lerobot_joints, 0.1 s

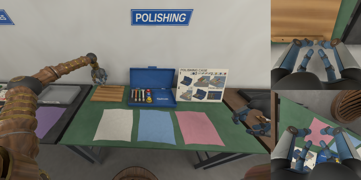R joints 107 91 -67 133 106 -106 -42, 359 -530 1079, 0 0 -100, 34 94 0, 50, tips 0 -35 179, 34 0 179, 0 34 179, -34 0 179. L joints 46 91 -92 73 86 -78 -17, 872 380 932, 21 0 -98, -69 70 -15, 30, tips 0 25 179, 25 0 179, 0 -25 178, -25 0 179. Torso joints 241. Base. Camera 119 2 1493, 75 3 -66, 4 -100 0
{"right_j1.pos": 106.6, "right_j2.pos": 90.5, "right_j3.pos": -67.5, "right_j4.pos": 132.6, "right_j5.pos": 105.9, "right_j6.pos": -105.9, "right_j7.pos": -41.7, "right_grip.pos": 25, "right_thumb_x.pos": 0.0, "right_thumb_y.pos": -35.1, "right_thumb_z.pos": 179.1, "right_index_x.pos": 34.1, "right_index_y.pos": 0.0, "right_index_z.pos": 178.9, "right_middle_x.pos": 0.0, "right_middle_y.pos": 34.1, "right_middle_z.pos": 178.9, "right_ring_x.pos": -34.1, "right_ring_y.pos": 0.0, "right_ring_z.pos": 178.9, "left_j1.pos": 45.6, "left_j2.pos": 90.5, "left_j3.pos": -91.8, "left_j4.pos": 72.5, "left_j5.pos": 85.5, "left_j6.pos": -77.6, "left_j7.pos": -17.1, "left_grip.pos": 16, "left_thumb_x.pos": 0.0, "left_thumb_y.pos": 25.0, "left_thumb_z.pos": 179.0, "left_index_x.pos": 24.8, "left_index_y.pos": -0.2, "left_index_z.pos": 178.8, "left_middle_x.pos": 0.3, "left_middle_y.pos": -25.0, "left_middle_z.pos": 178.4, "left_ring_x.pos": -24.9, "left_ring_y.pos": -0.1, "left_ring_z.pos": 178.5, "t1.pos": 241.1, "forward.pos": 0.0, "left.pos": 0.0, "turn_left.pos": 0.0}

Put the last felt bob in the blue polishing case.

{"right_j1.pos": 106.6, "right_j2.pos": 90.5, "right_j3.pos": -67.5, "right_j4.pos": 132.6, "right_j5.pos": 105.8, "right_j6.pos": -105.9, "right_j7.pos": -41.7, "right_grip.pos": 25, "right_thumb_x.pos": 0.0, "right_thumb_y.pos": -35.1, "right_thumb_z.pos": 179.1, "right_index_x.pos": 34.5, "right_index_y.pos": 0.0, "right_index_z.pos": 179.1, "right_middle_x.pos": 0.0, "right_middle_y.pos": 34.5, "right_middle_z.pos": 179.0, "right_ring_x.pos": -34.5, "right_ring_y.pos": 0.0, "right_ring_z.pos": 179.0, "left_j1.pos": 45.6, "left_j2.pos": 90.8, "left_j3.pos": -92.9, "left_j4.pos": 72.6, "left_j5.pos": 86.0, "left_j6.pos": -76.6, "left_j7.pos": -17.0, "left_grip.pos": 15, "left_thumb_x.pos": 0.0, "left_thumb_y.pos": 25.0, "left_thumb_z.pos": 178.9, "left_index_x.pos": 24.9, "left_index_y.pos": -0.2, "left_index_z.pos": 178.8, "left_middle_x.pos": 0.3, "left_middle_y.pos": -25.1, "left_middle_z.pos": 178.4, "left_ring_x.pos": -24.9, "left_ring_y.pos": -0.1, "left_ring_z.pos": 178.5, "t1.pos": 241.6, "forward.pos": -0.1, "left.pos": 0.0, "turn_left.pos": 0.0}
